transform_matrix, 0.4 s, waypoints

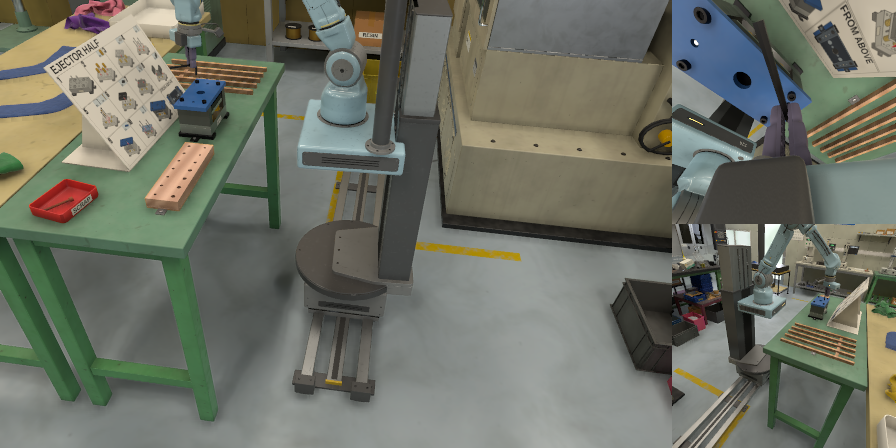R 528 20 1000, 4 9 -99, 80 -60 -2, 5. Base. Camera 17 1475 1597, 2 -78 -63, -100 -7 4
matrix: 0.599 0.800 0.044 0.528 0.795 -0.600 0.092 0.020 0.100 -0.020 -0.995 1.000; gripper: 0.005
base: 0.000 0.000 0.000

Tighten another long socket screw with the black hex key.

matrix: 0.565 0.824 0.044 0.529 0.819 -0.567 0.092 0.018 0.101 -0.016 -0.995 1.001; gripper: 0.000
